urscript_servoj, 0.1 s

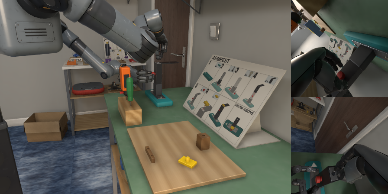R joints 50 21 -38 82 30 -73 30, 699 -30 243, 1 1 -100, 95 31 1, 0, tips 16 45 121, 24 51 125, 6 47 123, -13 42 59. L joints 61 41 -102 76 55 38 -86, 666 -3 145, 84 -54 4, 51 82 26, 38, tips 17 -19 123, 26 -74 124, 6 -74 124, -13 -40 67. Torso joints 769. Camera -183 -768 400, 69 65 -32, 69 -73 -1
servoj([0.8796, 0.3613, -0.6656, 1.4228, 0.5168, -1.2805, 0.5247]) # right
rq_move(255) # right
set_thumb([0.016, 0.045, 0.121]) # right
set_index([0.024, 0.051, 0.125]) # right
set_middle([0.006, 0.047, 0.123]) # right
set_ring([-0.013, 0.042, 0.059]) # right
servoj([1.0701, 0.7164, -1.7815, 1.3230, 0.9570, 0.6569, -1.5016]) # left
rq_move(153) # left
set_thumb([0.017, -0.019, 0.123]) # left
set_index([0.026, -0.074, 0.124]) # left
set_middle([0.006, -0.074, 0.124]) # left
set_ring([-0.013, -0.040, 0.067]) # left
set_torso([0.769])

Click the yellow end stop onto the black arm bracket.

servoj([0.8068, 0.4368, -0.6167, 1.6139, 0.5292, -1.3789, 0.5320]) # right
rq_move(254) # right
set_thumb([0.022, 0.075, 0.103]) # right
set_index([0.023, 0.032, 0.114]) # right
set_middle([0.006, 0.033, 0.113]) # right
set_ring([-0.013, 0.043, 0.058]) # right
servoj([1.0256, 0.8640, -1.7354, 1.5260, 0.9474, 0.6078, -1.5767]) # left
set_thumb([0.017, -0.020, 0.124]) # left
set_ring([-0.013, -0.041, 0.066]) # left
